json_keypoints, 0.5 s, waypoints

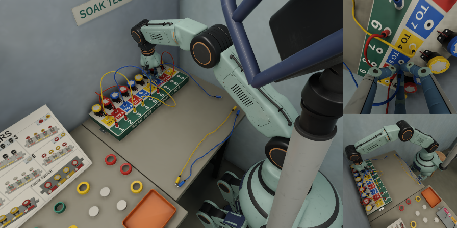R 617 -104 74, -1 -15 -99, 100 0 -1, 5, tips 0 -8 145, 9 4 146, -10 8 146. Base. Camera -1 489 781, 43 -49 -76, -77 -64 -3
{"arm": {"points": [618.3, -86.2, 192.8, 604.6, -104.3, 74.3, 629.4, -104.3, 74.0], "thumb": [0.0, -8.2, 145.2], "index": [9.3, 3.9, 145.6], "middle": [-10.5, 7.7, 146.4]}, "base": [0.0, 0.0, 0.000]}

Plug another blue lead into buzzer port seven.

{"arm": {"points": [618.4, -84.8, 171.3, 607.0, -104.6, 53.0, 627.0, -104.6, 52.8], "thumb": [-1.0, 1.8, 139.2], "index": [-10.1, -2.6, 134.3], "middle": [10.4, -1.7, 133.3]}}
